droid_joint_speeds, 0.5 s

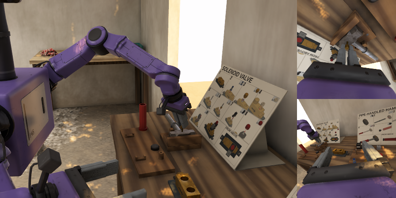R joints 22 8 -123 129 31 129 -79, 430 -414 1031, 86 50 -7, 50 -87 -2, 94. L joints 128 7 45 77 90 81 -109, 622 104 915, 32 25 -91, -65 76 -2, 12. Torso joints 627. Base. Camera 456 -832 1329, 4 95 -32, 100 -4 0

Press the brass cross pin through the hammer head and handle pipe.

[0.00, 0.00, -0.01, 0.00, 0.00, 0.00, 0.00, 0.00, -0.07, 0.00, -0.01, 0.01, -0.03, -0.07, 0.08, 1.00, -0.001, 0.000, 0.000, 0.000]
